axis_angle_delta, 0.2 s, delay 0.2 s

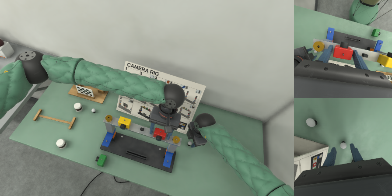R 697 -504 53, 0 0 -100, -88 -48 0, 44. L 599 -332 243, -26 1 -96, 1 100 0, 62. Base. Camera 269 -314 978, 55 9 -83, 28 -96 8

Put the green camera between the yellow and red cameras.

right position: 0.0 0.0 0.0
left position: -0.3 0.6 3.3; rotation: 0.04 0.05 1.00 1.9
base: 0.0 0.0 0.0
